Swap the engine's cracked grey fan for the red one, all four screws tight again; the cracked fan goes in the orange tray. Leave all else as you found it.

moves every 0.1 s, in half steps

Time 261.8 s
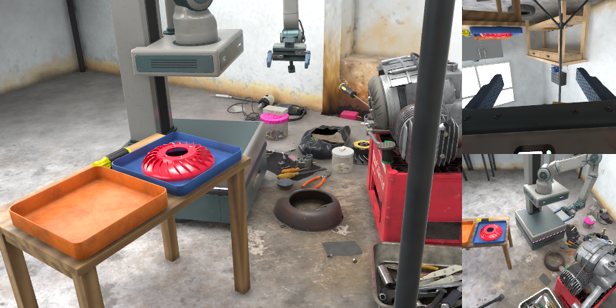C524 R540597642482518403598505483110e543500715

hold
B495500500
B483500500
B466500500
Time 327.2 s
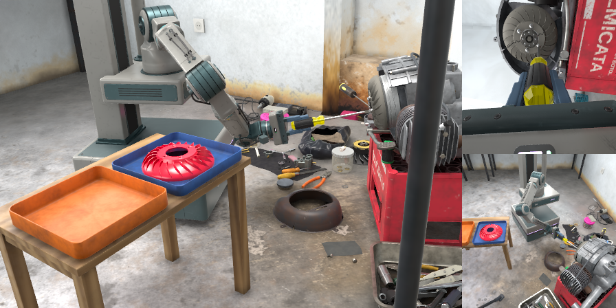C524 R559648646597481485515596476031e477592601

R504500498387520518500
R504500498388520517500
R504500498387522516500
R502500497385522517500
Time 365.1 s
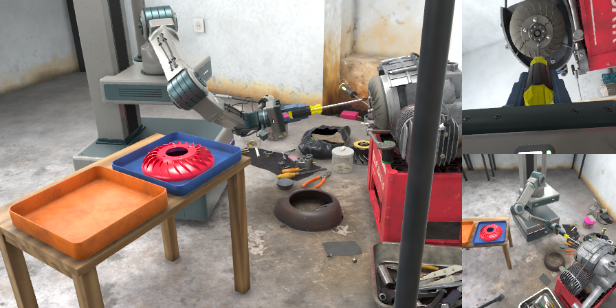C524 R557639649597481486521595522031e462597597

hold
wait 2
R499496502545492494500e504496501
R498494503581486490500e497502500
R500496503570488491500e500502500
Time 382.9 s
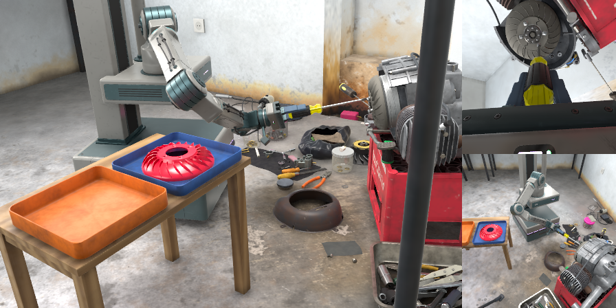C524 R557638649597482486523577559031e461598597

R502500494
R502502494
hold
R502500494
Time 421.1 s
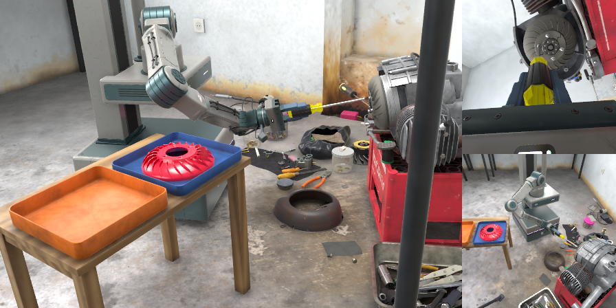C524 R555633636597482485523591535031e448593592

hold
hold
R503500500455508506500
R503500500409516513500
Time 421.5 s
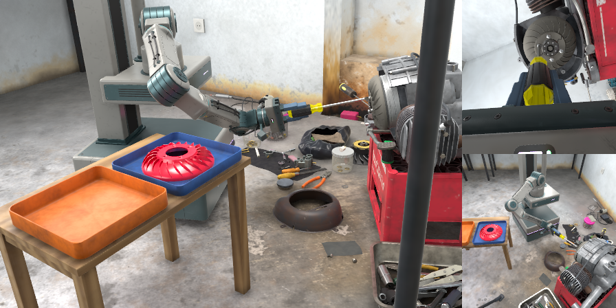C524 R555633636597481485521596517031e449592592

R503502500384522516500
R504500498382522518500
R502500497382522518500
R502500497381522519500
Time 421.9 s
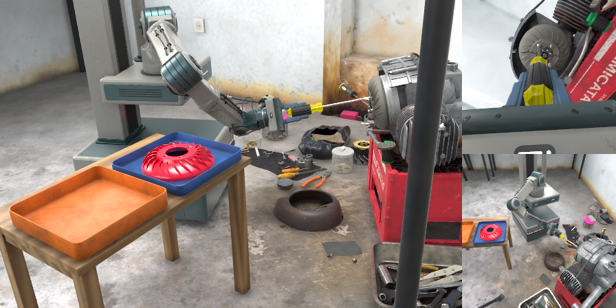C524 R555633636597482486506579440031e460584592

R502500497381522516500
R502500497381522516500
R504498495381522516500
R501498496381522516500
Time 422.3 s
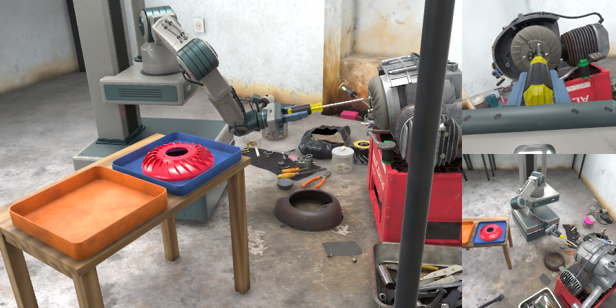C524 R555634635597482486489520403031e471575594

R502496494381522516500
R501496496381522516500
R502494497381522516500
R502494497389522515500
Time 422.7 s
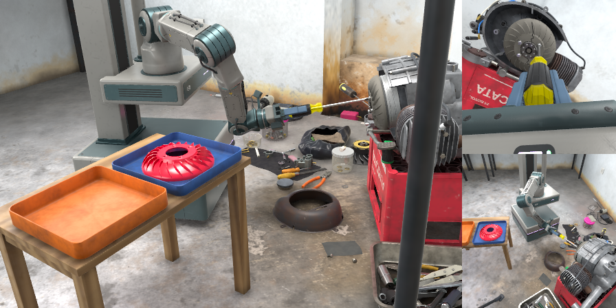C524 R555633634597482486478434428031e484567600

R502496497427514509500
R501498498468506503500
R494500501e491504493
R488500503507500498500e464520477
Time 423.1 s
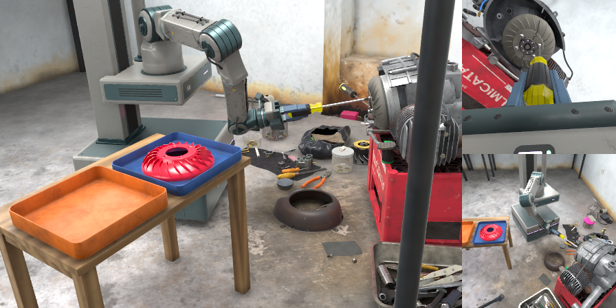C524 R554633634597482485477419446031e488565603

R488500503547490491500e443530466
R495500504592482486500e431534462
R499498502619478481500
R500498503623476482500
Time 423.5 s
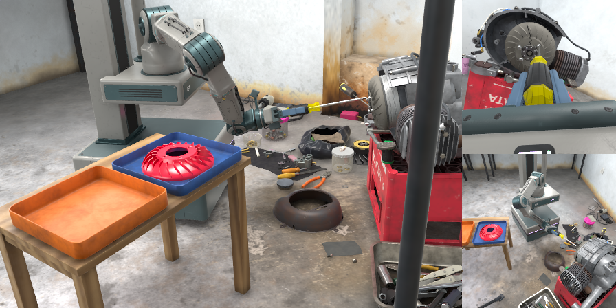C524 R553633635597481485480469407031e476572596

R500498503623476482500
R500498503625474483500
R500498503626476481500
R500498503626476481500e452534490
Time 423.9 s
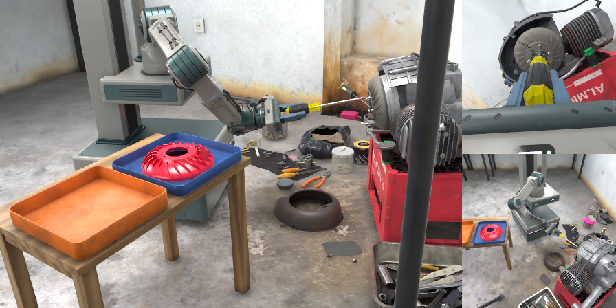C524 R554633636597482485497554416031e464579592

R500498503623476482500
R502498501623476482500
R500500500623476482500
R500498500626476481500
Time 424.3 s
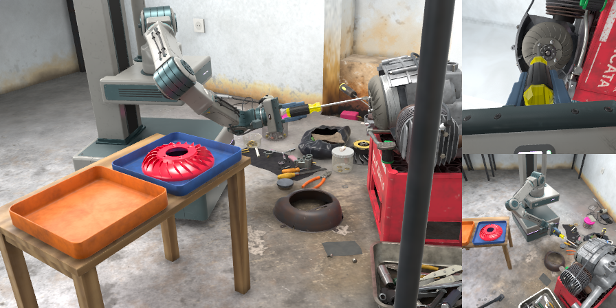C524 R554633636597482485514596476031e454587591

R500498500626476481500
R500498500618476482500e447544507
R503498500584482487500
R504498498546490493500
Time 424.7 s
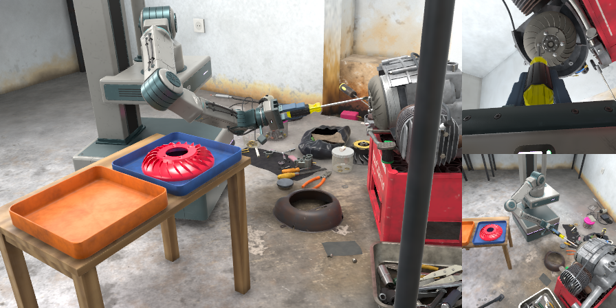C524 R554632636597482486523580555031e444595592

R504500498518496496500
hold
R502500497
R502500494
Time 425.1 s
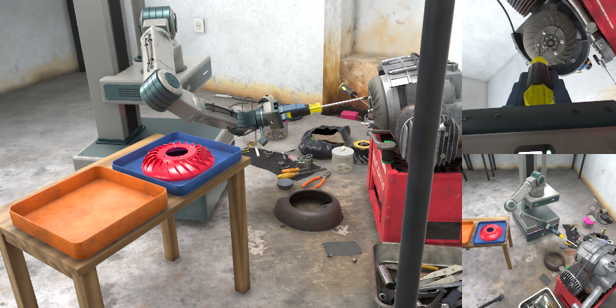C524 R554633636597481486523577559031e444596592

hold
R502500494499502502500
R502500494
R502500494
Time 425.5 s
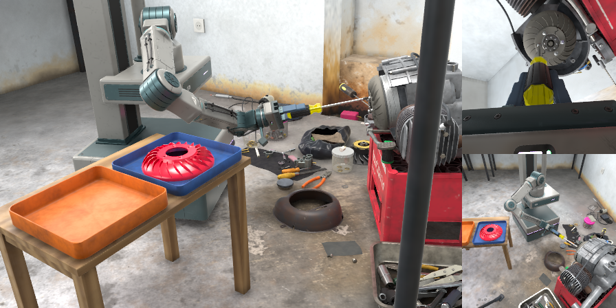C524 R554633635597481487523577559031e443595592

R507498498
R509498502
R508498503
hold
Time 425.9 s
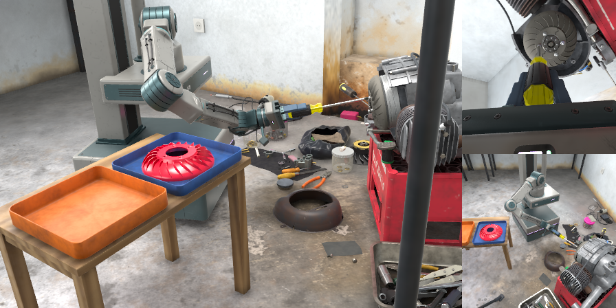C524 R555633635597481486524578559031e444596592

hold
R503500502457508507500
R503500502413516514500
R503502502389522515500
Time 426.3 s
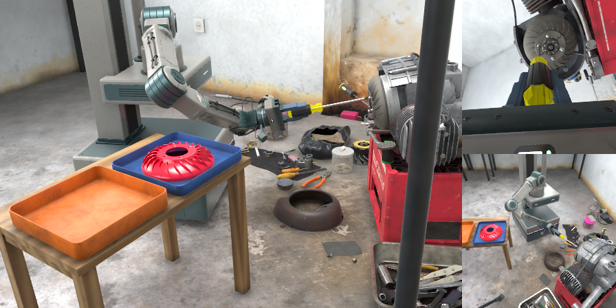C524 R555633636597481485523591534031e447593592

R503502500387522516500
R503502500385522517500
R502500497385522517500
R502500497385522517500
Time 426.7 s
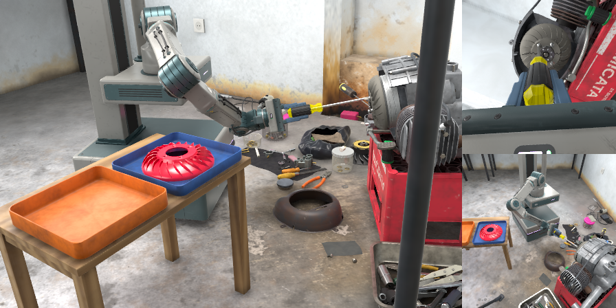C524 R555633636597481486509585449031e458586592

R502500497387522516500
R502500497387522516500
R501498496387522516500
R501498496387522516500
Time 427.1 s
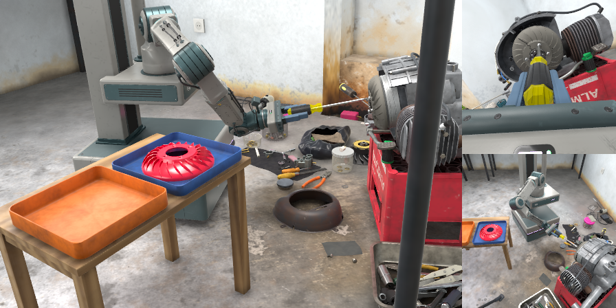C524 R555634635597482486491525404031e468577593

R501496496387522516500
R501496496387522516500
R501496496387522516500
R502496497387522516500
